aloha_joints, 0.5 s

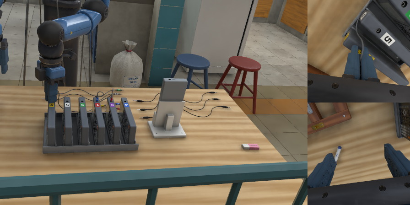R joints -11 33 80 0 -112 11, 605 -117 245, 0 0 -100, 0 100 0, 94. L joints -21 17 79 0 -96 -31, 513 49 106, 0 0 -100, 79 61 0, 6. Torso joints 802. Camera 1520 210 685, -86 16 -48, 10 98 14
[-0.369, 0.304, 1.377, -0.002, -1.678, -0.540, 0.07, -0.186, 0.570, 1.393, 0.000, -1.963, 0.186, 1.00, 0.802]

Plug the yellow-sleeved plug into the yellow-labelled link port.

[-0.370, 0.309, 1.379, -0.004, -1.693, -0.540, 0.37, -0.186, 0.569, 1.395, 0.000, -1.964, 0.186, 1.00, 0.802]
